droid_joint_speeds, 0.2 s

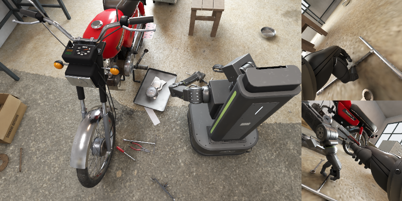R joints 49 48 -88 91 13 19 55, 493 -62 136, 16 64 -75, 49 61 62, 0, tips 54 81 67, 20 68 88, 4 71 94, -11 65 89, -27 57 77. L joints 38 25 -73 81 29 -41 27, 503 30 6, 0 0 -100, -80 60 0, 10, tips 14 -23 91, 14 -56 91, 5 -36 63, -8 -33 56, -18 -33 50. Torso joints 38. Base. Camera -515 434 1551, 47 5 -88, -3 -100 -7

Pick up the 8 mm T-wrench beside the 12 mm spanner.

[0.00, 0.00, 0.00, 0.00, 0.00, 0.00, 0.00, 1.00, 0.000, 0.000, 0.000, 0.000, 0.000, 0.000, 0.000, 0.000, 0.000, 0.000, 0.000, 0.000, 0.000, 0.000, 0.000, -0.01, -0.01, -0.01, -0.03, 0.00, 0.02, 0.00, 0.88, 0.000, 0.000, 0.000, 0.000, 0.000, 0.000, 0.000, 0.000, 0.000, 0.000, 0.000, 0.000, 0.000, 0.000, 0.000, 0.000, 0.000, 0.000, 0.00]
